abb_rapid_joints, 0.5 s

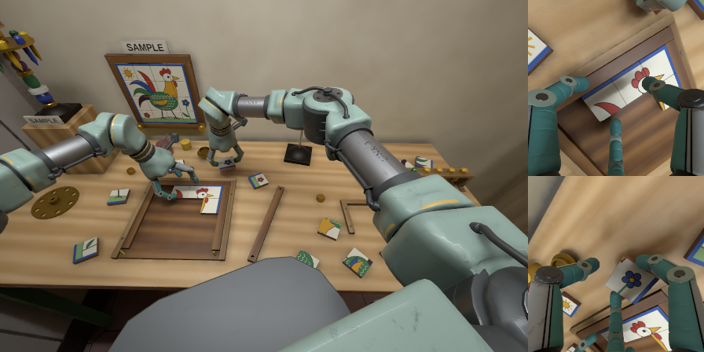R joints 88 15 -100 63 -124 83 33, 676 -104 62, 27 -2 -96, -96 9 -27, 57, tips 0 -33 146, 33 19 148, -33 19 148. L joints 84 21 -95 67 -100 78 -90, 610 54 56, 2 -36 -93, -36 -87 33, 77, tips 0 46 147, 40 -23 146, -40 -24 147. Torso joints 296. Base. Head -21 47. Camera 102 -28 570, 63 -25 -73, -36 -93 0
T_ROB_R: MoveAbsJ [87.9,14.7,-100.2,62.7,-124.4,83.1,33.0], vmax, fine, tool0;
T_ROB_R: g_MoveTo 56.8;
T_ROB_R: Set_thumb [0.0,-32.8,146.3];
T_ROB_R: Set_index [32.9,18.7,148.1];
T_ROB_R: Set_middle [-33.4,19.0,148.1];
T_ROB_L: MoveAbsJ [84.2,20.8,-94.8,67.3,-99.6,77.5,-90.3], vmax, fine, tool0;
T_ROB_L: g_MoveTo 76.6;
T_ROB_L: Set_thumb [0.0,46.2,146.8];
T_ROB_L: Set_index [40.2,-23.3,146.4];
T_ROB_L: Set_middle [-39.8,-23.5,146.6];
Set_torso [295.8];
Set_base [0.0,0.0,0.0];
Set_head [-21.1,47.0];

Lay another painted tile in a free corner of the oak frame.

T_ROB_R: MoveAbsJ [92.3,19.6,-100.5,87.8,-121.2,82.6,19.3], vmax, fine, tool0;
T_ROB_R: g_MoveTo 40.9;
T_ROB_R: Set_thumb [0.0,-33.1,146.3];
T_ROB_R: Set_index [17.0,14.2,143.8];
T_ROB_R: Set_middle [-17.9,15.4,143.4];
T_ROB_L: MoveAbsJ [84.0,19.5,-91.1,62.9,-106.9,69.7,-44.9], vmax, fine, tool0;
T_ROB_L: g_MoveTo 76.3;
T_ROB_L: Set_thumb [0.0,46.4,146.9];
T_ROB_L: Set_index [40.7,-23.8,146.4];
T_ROB_L: Set_middle [-39.6,-23.3,146.5];
Set_base [-0.2,0.1,0.0];
